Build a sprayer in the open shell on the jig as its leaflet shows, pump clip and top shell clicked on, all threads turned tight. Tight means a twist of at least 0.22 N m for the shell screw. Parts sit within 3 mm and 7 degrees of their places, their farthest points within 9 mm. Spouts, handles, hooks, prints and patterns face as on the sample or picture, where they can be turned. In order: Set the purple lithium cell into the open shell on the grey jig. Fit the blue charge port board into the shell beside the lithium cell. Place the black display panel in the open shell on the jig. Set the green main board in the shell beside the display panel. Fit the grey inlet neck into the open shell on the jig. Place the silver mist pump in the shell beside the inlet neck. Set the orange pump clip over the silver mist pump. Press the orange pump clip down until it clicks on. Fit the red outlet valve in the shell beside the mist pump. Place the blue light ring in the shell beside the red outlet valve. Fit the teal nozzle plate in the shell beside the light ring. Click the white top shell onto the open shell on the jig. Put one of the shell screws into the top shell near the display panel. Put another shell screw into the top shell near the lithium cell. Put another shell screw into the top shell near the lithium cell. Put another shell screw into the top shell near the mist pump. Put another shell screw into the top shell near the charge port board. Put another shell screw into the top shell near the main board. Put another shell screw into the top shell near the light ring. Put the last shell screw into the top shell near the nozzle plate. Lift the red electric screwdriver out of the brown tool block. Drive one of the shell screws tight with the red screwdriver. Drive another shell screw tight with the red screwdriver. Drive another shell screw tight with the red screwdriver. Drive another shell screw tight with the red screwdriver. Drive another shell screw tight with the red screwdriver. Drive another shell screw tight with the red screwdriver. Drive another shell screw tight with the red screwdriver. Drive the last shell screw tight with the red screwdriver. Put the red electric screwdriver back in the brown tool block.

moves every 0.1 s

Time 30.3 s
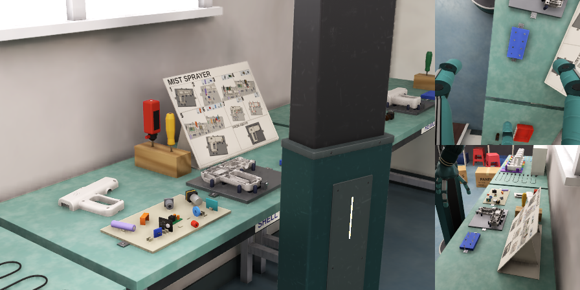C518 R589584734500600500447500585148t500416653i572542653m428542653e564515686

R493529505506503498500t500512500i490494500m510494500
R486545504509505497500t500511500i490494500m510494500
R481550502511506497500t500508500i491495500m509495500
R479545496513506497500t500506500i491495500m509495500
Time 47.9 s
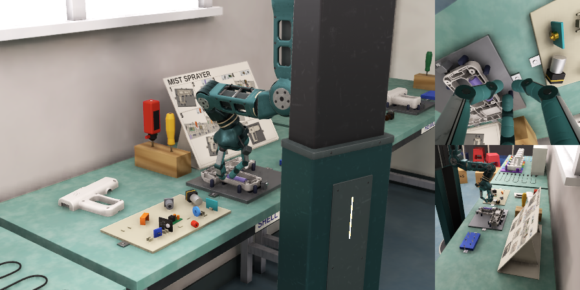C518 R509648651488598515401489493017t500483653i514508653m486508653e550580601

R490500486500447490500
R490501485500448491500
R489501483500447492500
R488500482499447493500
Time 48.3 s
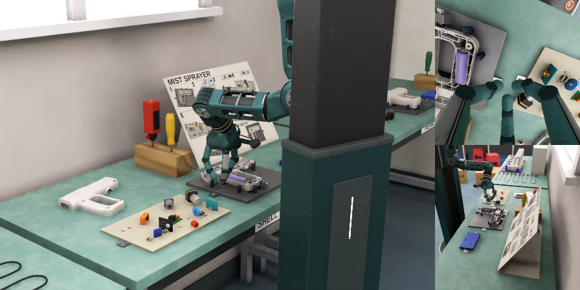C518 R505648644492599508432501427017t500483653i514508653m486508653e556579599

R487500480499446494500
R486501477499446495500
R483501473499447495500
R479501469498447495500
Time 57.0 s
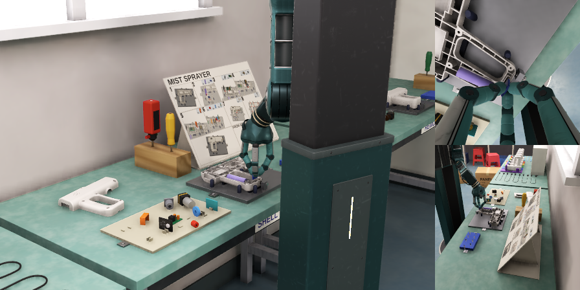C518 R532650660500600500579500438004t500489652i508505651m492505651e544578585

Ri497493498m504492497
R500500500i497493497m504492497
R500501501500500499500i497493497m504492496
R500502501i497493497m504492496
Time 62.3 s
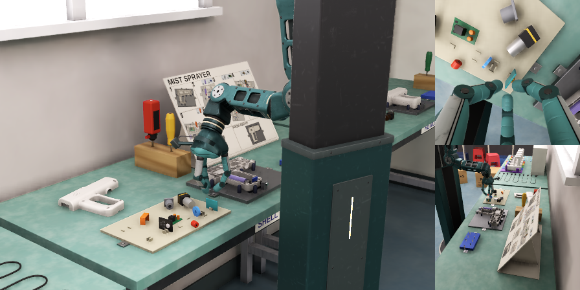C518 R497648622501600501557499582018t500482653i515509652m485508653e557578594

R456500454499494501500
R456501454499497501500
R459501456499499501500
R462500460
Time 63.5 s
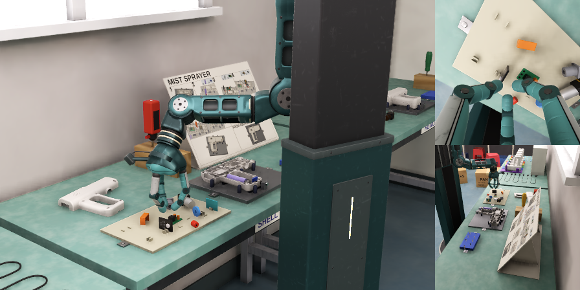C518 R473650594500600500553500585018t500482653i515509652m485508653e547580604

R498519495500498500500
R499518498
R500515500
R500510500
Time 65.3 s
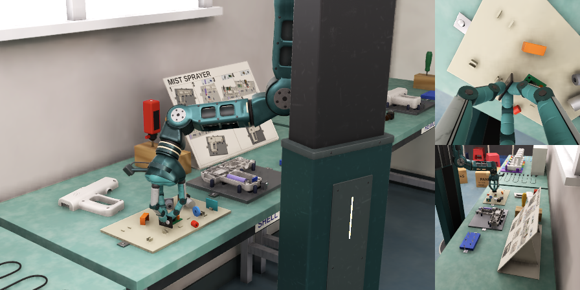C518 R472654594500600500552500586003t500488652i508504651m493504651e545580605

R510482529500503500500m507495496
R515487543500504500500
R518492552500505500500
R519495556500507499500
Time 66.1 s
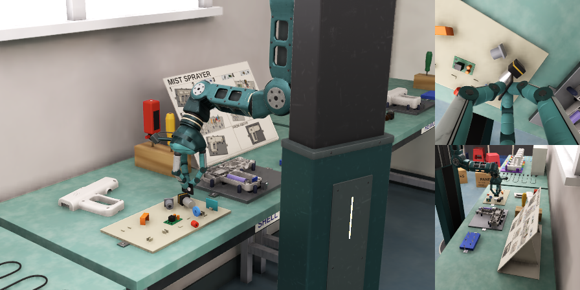C518 R485647633500600499565501576003t500488652i508504651m493504651e545580604

R520497558501508499500i494495497m506494496
R520497558501508499500i495495497m506494496
R519497557501507499500i495494496m506494496
R518497556500506499500t500510495i495494496m506494496
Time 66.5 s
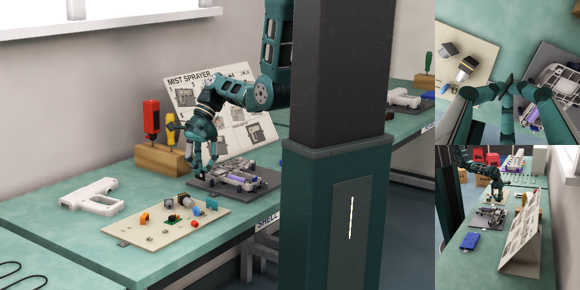C518 R492646657500600499572500569003t500488652i508504651m493504651e539579613

R516498549500504499500i495494496m506493496
R512501539501503499500i495494496m506493495
R508505524i495494496m506493495
R504508511i495494497m506493496
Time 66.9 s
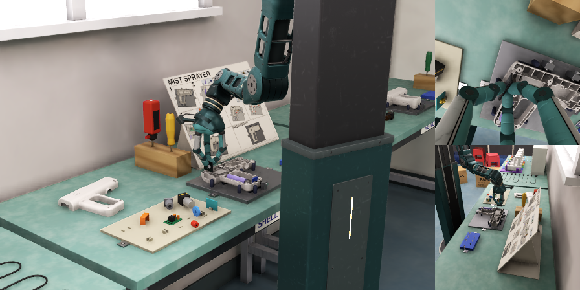C518 R497646673501600499576500566003t500488652i508504651m493504651e536577625

R501507502500500500500i495494497m506493496
Ri495494497m505493496
Ri495494496m506493496
Ri495494496m505493496
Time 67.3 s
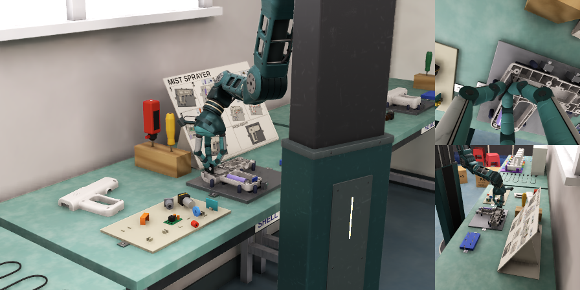C518 R498648674501600499576500566003t500488652i508504651m493504652e536577626

Ri496494496m505493496
R500501500499500501500i496494497m505493496
R500502500498500502500i496494497m505493496
R500503501497500503500i496494497m505493496
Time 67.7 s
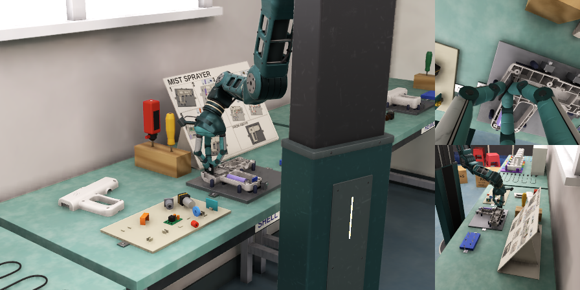C518 R497649674499600498576502565003t500488652i508505651m493504652e536576627

R500503501i496494497m505493496
R500503500i496494497m505493496
R500503499i496494497m505493496
R500503499i496494497m505493496
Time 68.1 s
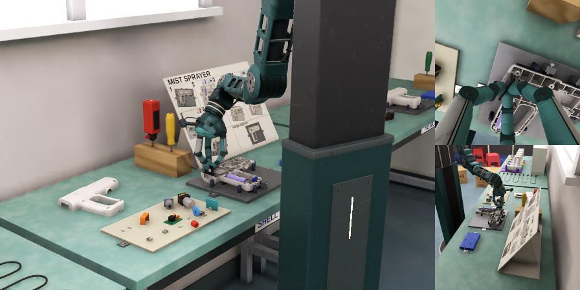C518 R497650674498600496575504565003t500488652i508505651m493504652e535576628

R500503500i496494497m505493497
R500503500i496494497m504493496
Ri497494497m504493496
Rt500510494i497494497m504493496
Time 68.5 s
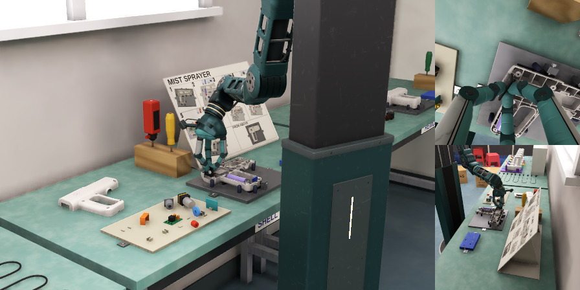C518 R498651674498600496575504565003t500488652i508505651m493504651e535576628

Ri497494497m504493496
Ri497494497m504492497
R500502500i497494497m504493497
R500506500i497494497m504492497
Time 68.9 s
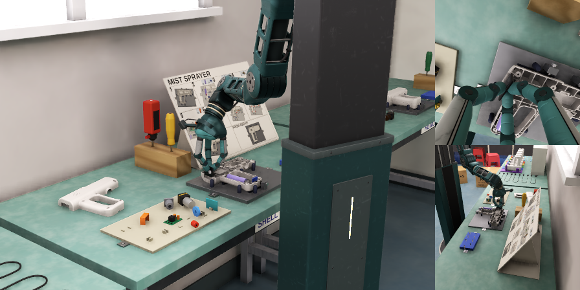C518 R498651674498600496575504565003t500488652i508505651m493504652e535576628

R500507501i497493498m504492497
R500506500i497493498m504492497
R500503501i497493497m504492496
Ri497493497m504492496
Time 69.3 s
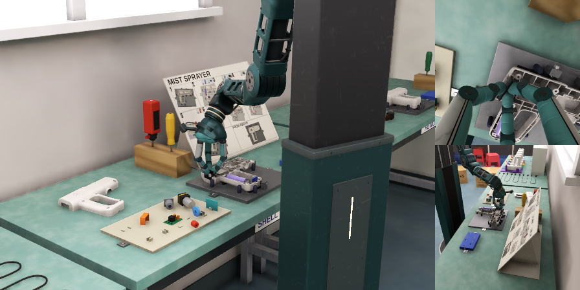C518 R498654674498600496575504565003t500488652i508505651m493504652e535576629

R500500500i497493497m504493496
Ri498493497m504493497
Ri498493497m504493497
Rt500505498i499497499m502496499
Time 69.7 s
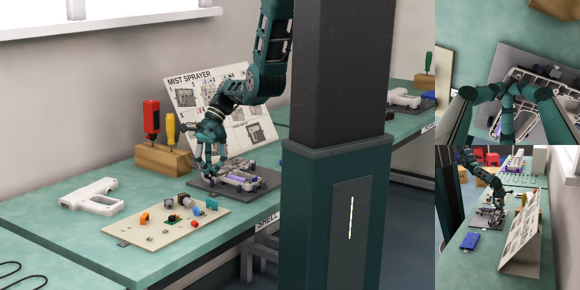C518 R498654674498600496575504565003t500488652i508505651m493504652e535576629

Rt500499500i500500501m501500500
Ri501500500m499500500
Rt500499500i501501500m499501500
Rt500499499i502501499m498501499
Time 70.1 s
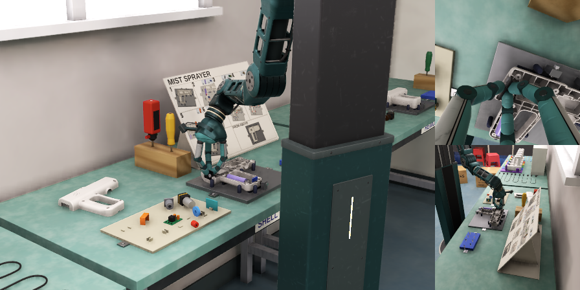C518 R498654674498600496575504565006t500486652i509505651m492505652e535576629

Rt500498499i503502500m497502499
Rm497502500
Rt500499500i503501500m497502500
R500498500i502501501m497502501
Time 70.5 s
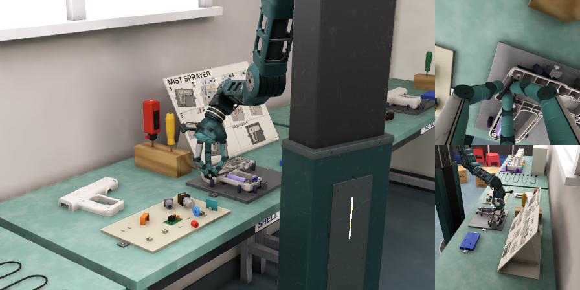C518 R498654674498600496575504565012t500484651i512507651m488507651e535576629

R500493500t500500501i502501501
R500488500t500499501i502501501m498501501
R500484500
R500486500
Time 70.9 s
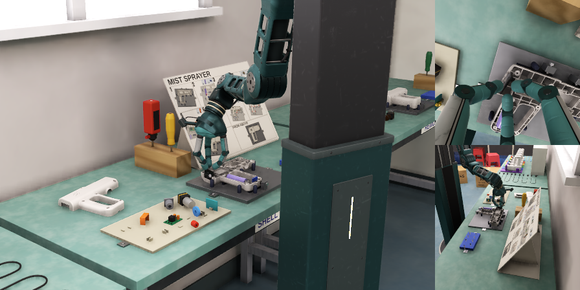C518 R497648674498600496575504566016t500483652i514508652m486508652e536576628

R500492500
hold
hold
hold
R496501489500499500500t500495500i504503500m495503500
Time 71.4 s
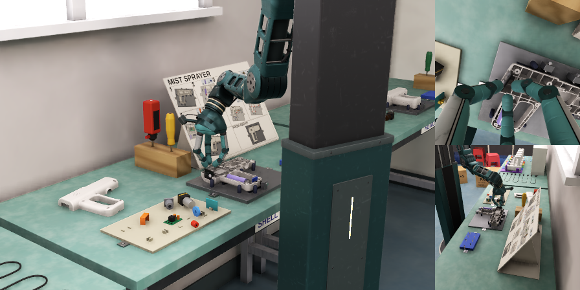C518 R497647674498600496575504565016t500483652i514508652m486508652e536576627

R492501476501498500500
R486502461501497499500t500497500
R482502451501495499500
R479503444501493500500
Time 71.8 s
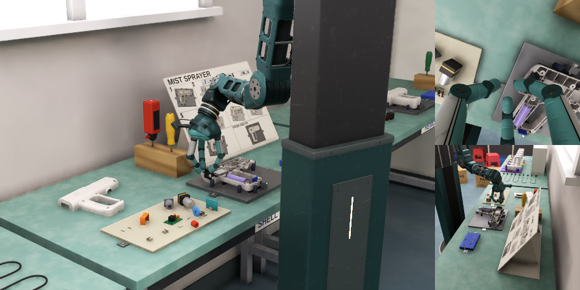C518 R493648660499600497572503569026t500479652i518510652m481511652e538579617

R479503442501493500500
R479504441500492500500
R479504441500492500500
R479503442500492500500
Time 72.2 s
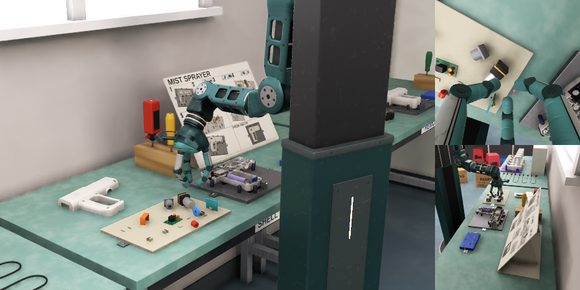C518 R485649636500600499564501576026t500479652i518510652m481511652e544580606

R479503442501493500500
R480503445500494501500
R481503450500495501500
R485502461499496501500
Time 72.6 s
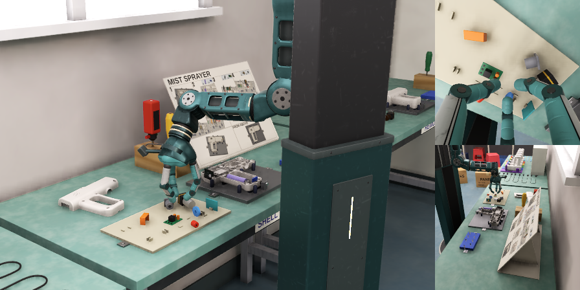C518 R477651613500600500557499582026t500479652i518510652m481511652e547580604

R489501472
R494500486499499500500
R497500495
hold
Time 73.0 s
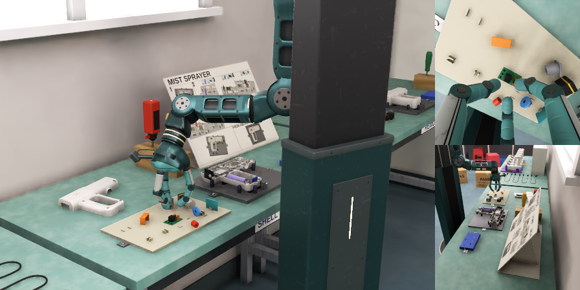C518 R474651605500600500555500583026t500479652i518510652m481511652e547580604

hold
R500508501
R500516500
R500520500
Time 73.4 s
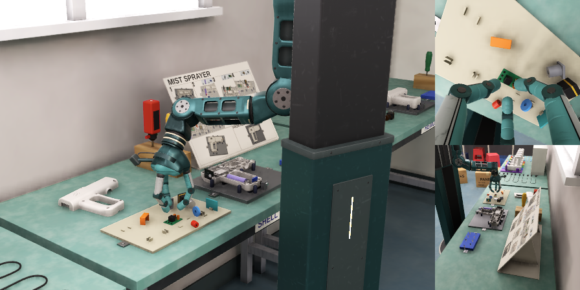C518 R474654605500600500555500583026t500479652i518510652m481511652e546580604

R500518500
R500514500
R500509500
R500505500
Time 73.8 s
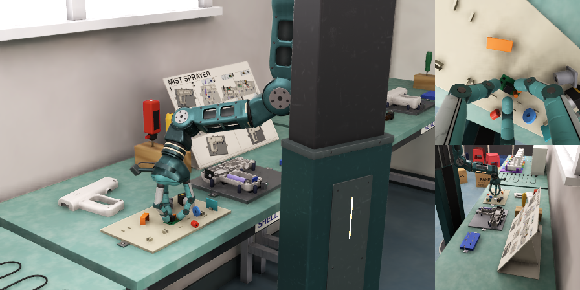C518 R474660605500600500555500583026t500479652i518510652m481511652e544580605

hold
hold
hold
Rt500505500i496498500m504498500
hold
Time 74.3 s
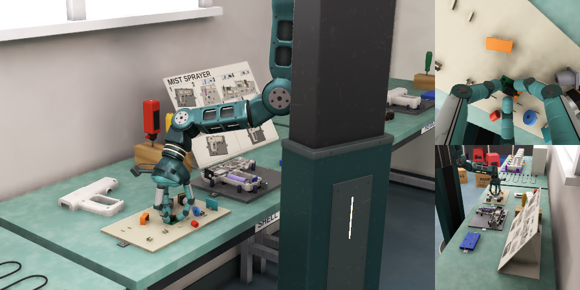C518 R474661605500600500555500583022t500482653i517510652m483510652e544580605

Rt500505500i496498500m504498500
Rt500505500i496498500m504498500
Ri496498500m504498500
Rt500501499i498499499m502499499
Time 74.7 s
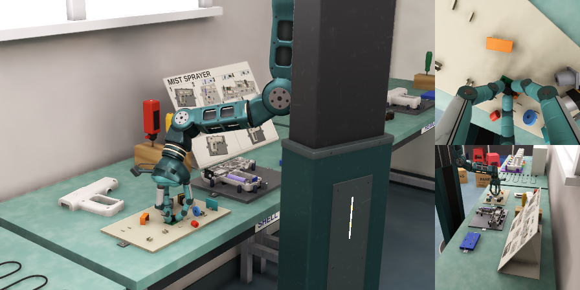C518 R474660605500600500555500583014t500486653i514508653m486508653e544580605

Rt500505497i493496496m507496496
Rt500509495i488493493m512493493
R500497500t500510495i487492492m513492492
R500491500
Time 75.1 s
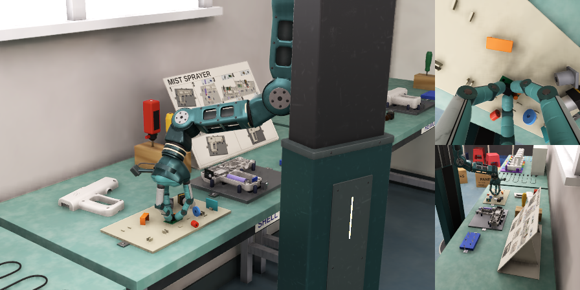C518 R474660605500600500555500583011t500488651i512507652m487508652e544580605

R501482502t500508496
R502472506
R507469518500501500500
R515473535
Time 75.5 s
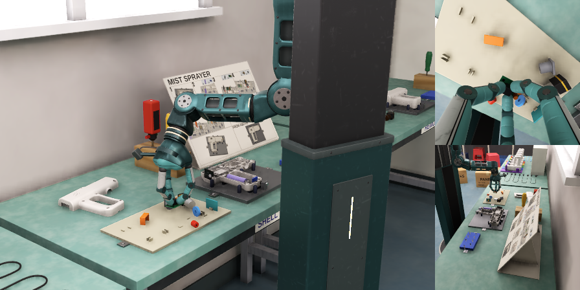C518 R476649610500600500556500583011t500488651i512507652m487508652e547580604

R521482549500501500500
R523490556501502500500
R523496558
R524499559501502499500
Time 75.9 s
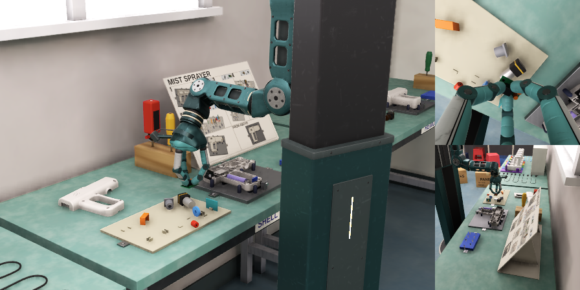C518 R485645633499600500558501582011t500488651i512507652m487508652e546580604

R524500559
R524500559500502499500
R524501559
R524501559501501499500
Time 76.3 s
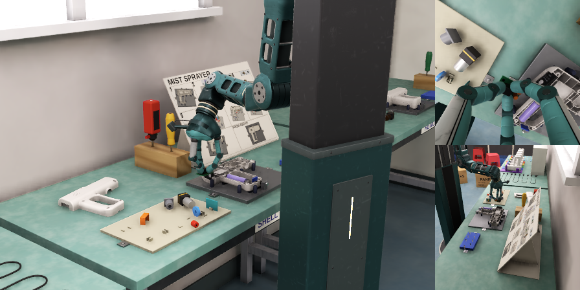C518 R495645657499600499560501580011t500488651i512507652m487508652e539579613

R524501558501501499500
R524501556501502499500
R521505548
R514512535
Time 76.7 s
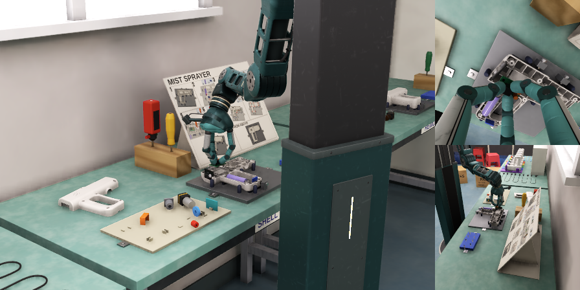C518 R503647678500600500561500579011t500488651i512507652m487508652e536576629

R508515520
R503513509
R501508502
R500504499
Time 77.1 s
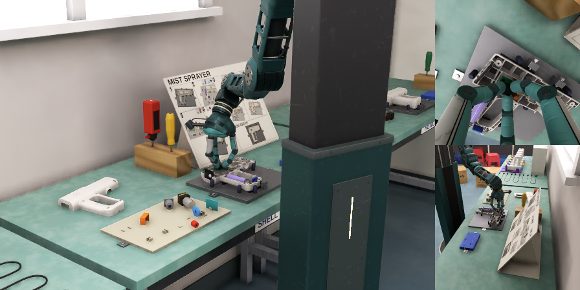C518 R505651682500600500561500579011t500488651i512507652m487508652e534573636

hold
hold
hold
R499501500500501500500
R499502500
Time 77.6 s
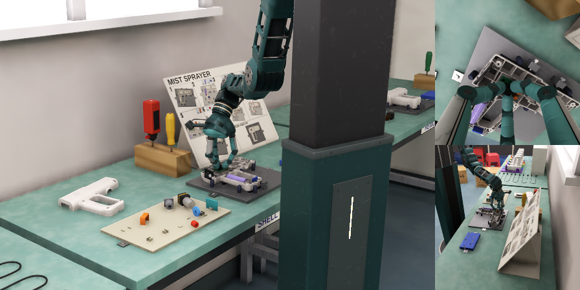C518 R504652682500600500562500579011t500488651i512507652m487508652e534573636

R499503500
R499503500
R500503500
R500502501
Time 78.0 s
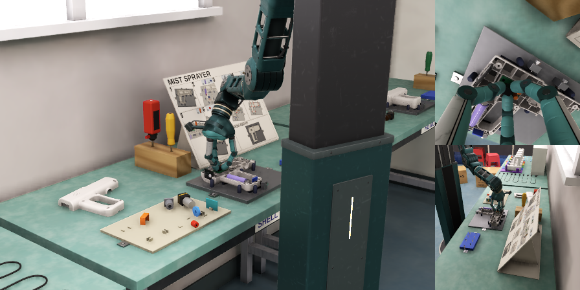C518 R504653681500600500562500579011t500488651i512507652m487508652e534573636

R500503501
R500503500
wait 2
R500500500
hold
Rt500505498i490495495m510495495
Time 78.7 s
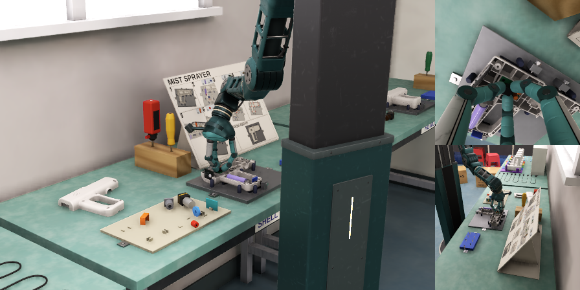C518 R504654682500600500562500579011t500488651i512507652m487508652e534573637

R500500500t500502499i496498498m503498498
Rt500499500i501500500m499500500
Rt500499500i501501500
Rt500498500i501501500m499501500
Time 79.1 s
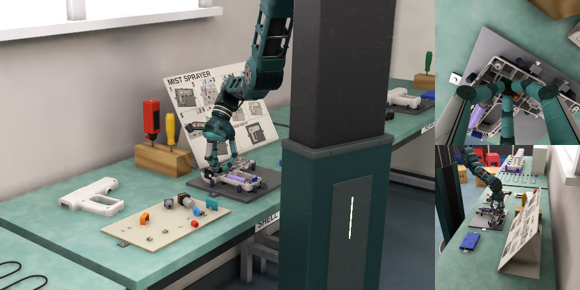C518 R504654682500600500562500579015t500486652i514508652m485509652e534573637

Rt500498500i502501500m498501500
Rt500497500i502501500m498501500
Ri502501500
Rt500498500
hold
